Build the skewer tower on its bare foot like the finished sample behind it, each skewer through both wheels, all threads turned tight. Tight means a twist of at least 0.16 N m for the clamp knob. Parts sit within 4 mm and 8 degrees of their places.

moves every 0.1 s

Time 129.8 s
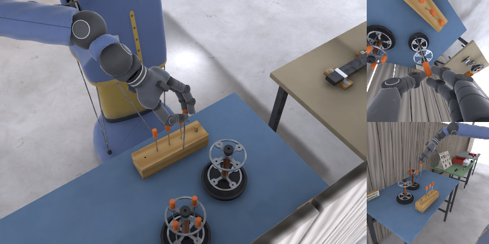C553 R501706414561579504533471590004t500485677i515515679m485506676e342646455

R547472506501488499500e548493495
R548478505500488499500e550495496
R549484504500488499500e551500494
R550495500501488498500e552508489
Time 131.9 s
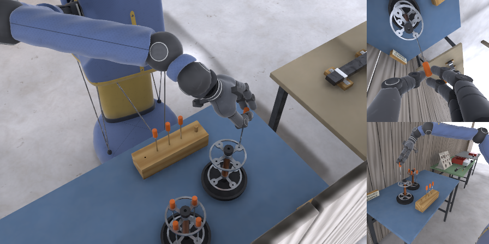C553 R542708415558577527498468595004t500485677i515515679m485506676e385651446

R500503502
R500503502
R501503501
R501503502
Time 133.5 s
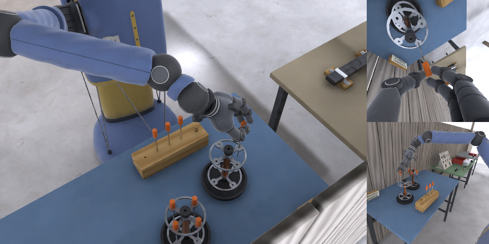C553 R542726415559576527498468595004t500485677i515515679m485506676e383658441

R500532501
R501530501
R501525502
R501518502
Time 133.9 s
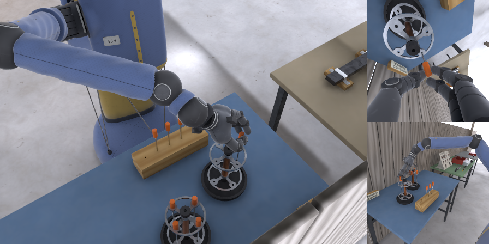C553 R542739415559576527498468595004t500485677i515515679m485506676e383664437

R500509502
R500502502
hold
hold
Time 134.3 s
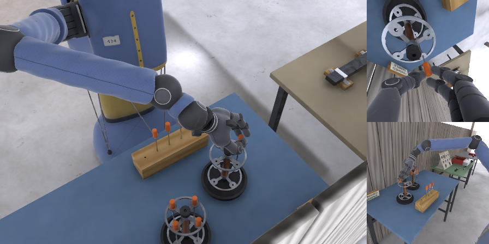C553 R542742415559576527498468595004t500485677i515515679m485506676e382665436

R501499501
R501500501
R501501502
R500503502
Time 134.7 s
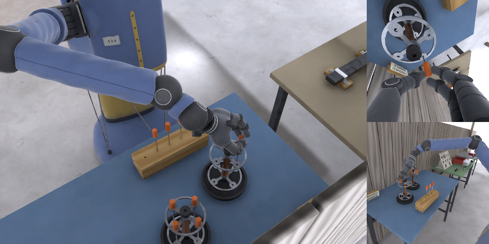C553 R542742415559576527498468595004t500485677i515515679m485506676e383665436

R500504502e503501500
R500504501e503501500
R501503502e503503498
R501504501e503505497
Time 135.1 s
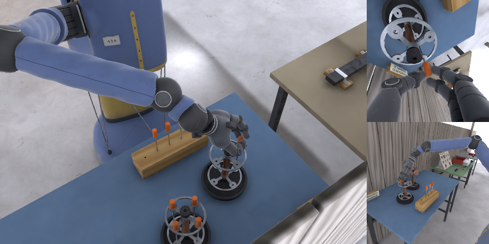C553 R542744415559576527498468595004t500485677i515515679m485506676e383665436

R501505501e502505497
R500504501e502505497
R500504502e502505497
R500504502e502505497
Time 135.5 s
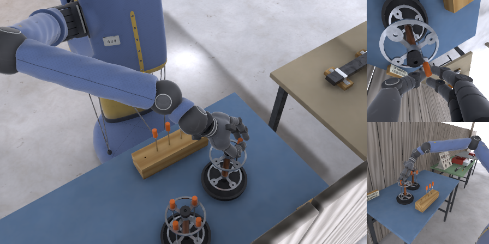C553 R542747415559576527498468595004t500485677i515515679m485506676e383666435

R501504501e503505497
R501504501e503505497
R501504501e502505497
Re502505497
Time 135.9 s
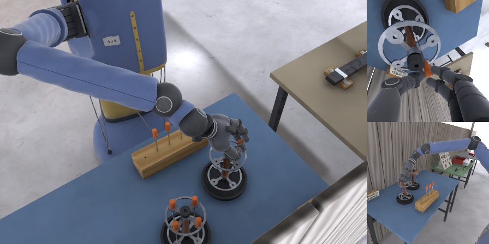C553 R542749415559576527498468595004t500485677i515515679m485506676e383667435

hold
R500499502
hold
Rt500502499i500495498m500501500
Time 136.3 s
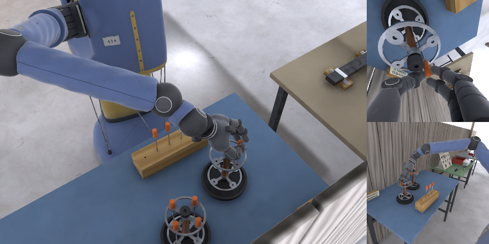C553 R542749415559576527498468595004t500485677i515515679m485506676e383667434

Rt500501500i500498499m500501500
Rt500499500i500501500
Rt500498500i500502500m500502500
Rt500497500i500503500m500503500
